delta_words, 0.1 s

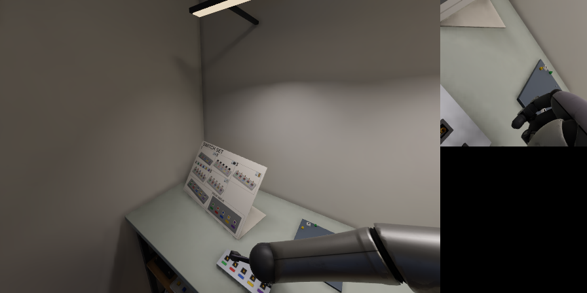R 157 521 298, 5 100 -4, 64 0 77, 15, tips 14 20 92, 14 58 92, 6 37 61, -8 34 55. Base. Camera 563, 0 36 93, 100 0 0

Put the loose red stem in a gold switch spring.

R right 57 up 3 away 18 tipaway 2 cw 5 tipleft 2 open 1t500500500i500501500m500500500r500500500 B500500500
